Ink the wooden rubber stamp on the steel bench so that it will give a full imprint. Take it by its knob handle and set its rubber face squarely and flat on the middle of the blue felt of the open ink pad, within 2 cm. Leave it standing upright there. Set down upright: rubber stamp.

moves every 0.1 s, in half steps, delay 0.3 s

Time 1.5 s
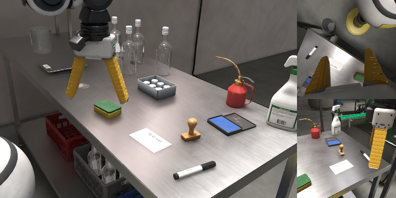C525 R472581415500600500401500512111e399452374

hold
R509502506
R523506513
R541510522
R557512531
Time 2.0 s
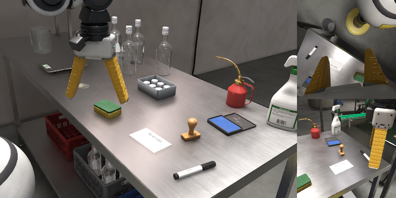C525 R472581415500600500401500512111e399452374

R570516540
R581520547
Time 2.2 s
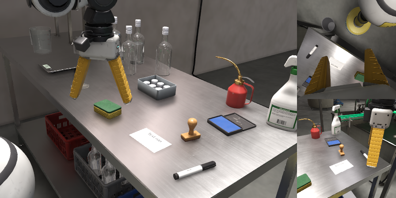C525 R475582417500600500401500512111e402452376

R590520550
R590520550
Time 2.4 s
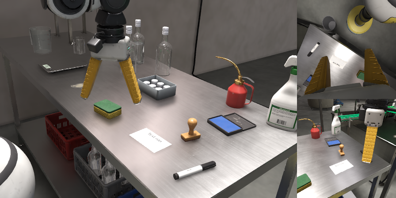C525 R482583420500600500401500512111e409452379

R588520550
R588520550
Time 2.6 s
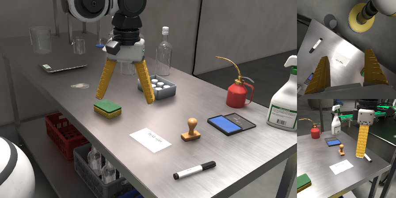C525 R491586426500600500401500512111e418454385

R588520550
R590522550
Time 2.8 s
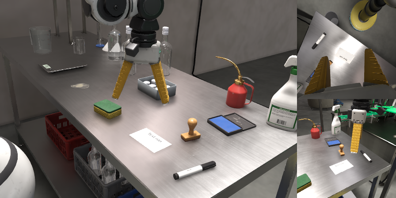C525 R501588431499600500401499512111e428457390

R589524552
R587526551
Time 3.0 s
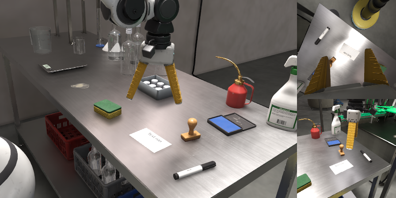C525 R511590437499600500401499512111e436461394

R581534547
R569542538501500498500
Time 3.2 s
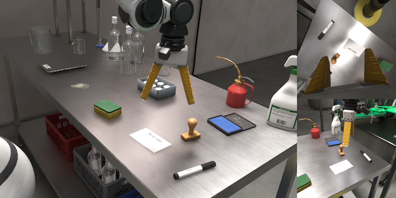C525 R521593442499600500401499512111e443466399

R549546528
R526544515
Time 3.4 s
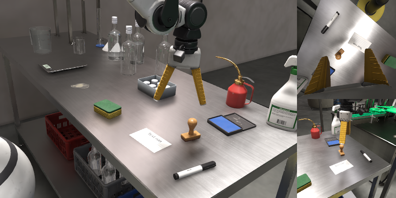C525 R530596448499600500401499512111e451472403

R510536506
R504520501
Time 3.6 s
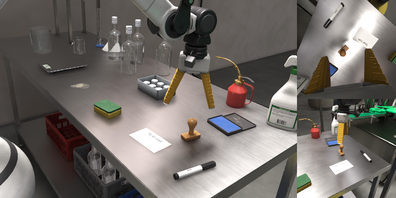C525 R537601451499600500401499512111e457479407

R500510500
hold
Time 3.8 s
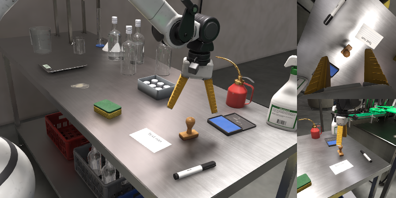C525 R540606453499600500401499512111e461483409

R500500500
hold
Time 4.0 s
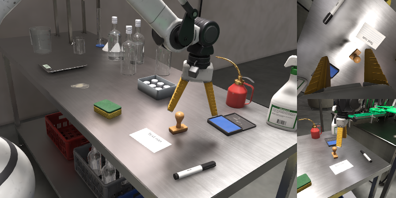C525 R540607453500600500401500512111e462485409

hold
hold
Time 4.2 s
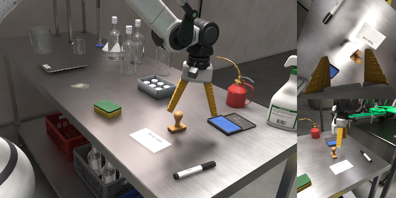C525 R540608453500600500401500512111e462485409

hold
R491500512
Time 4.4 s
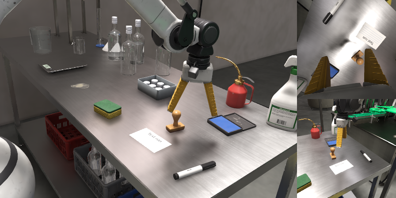C525 R540608453500600500401500512111e462485409

R482500525
R472500538
R469500546
R469498546
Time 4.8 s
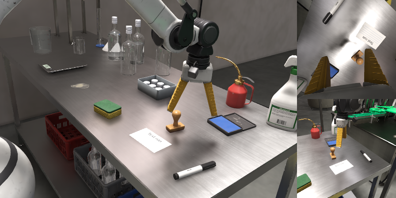C525 R539608454500600500401500512111e462485410

R471498542
R478500528
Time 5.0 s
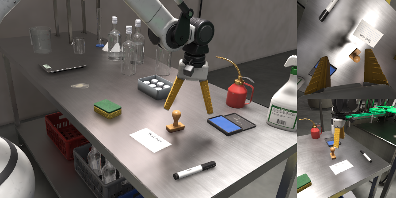C525 R536608458500600500401500512111e461484411

R486500518
R494500509
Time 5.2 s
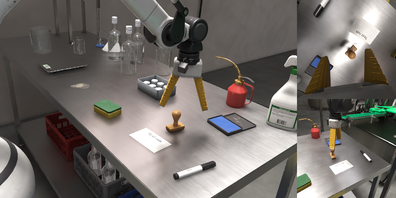C525 R533608463500600500401500512111e459484414

hold
hold
